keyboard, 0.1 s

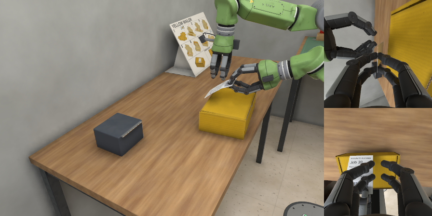R 196 352 875, -6 100 3, 44 0 90, 13, tips 18 -15 146, 18 14 147, -18 15 146, -18 -15 147. L 230 354 800, -83 38 42, 34 92 -18, 0, tips 18 4 146, 18 -7 146, -18 -7 146, -18 4 146. Base. Camera 512, -2 48 87, 100 5 0

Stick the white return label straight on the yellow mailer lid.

L> d8 r1 w4
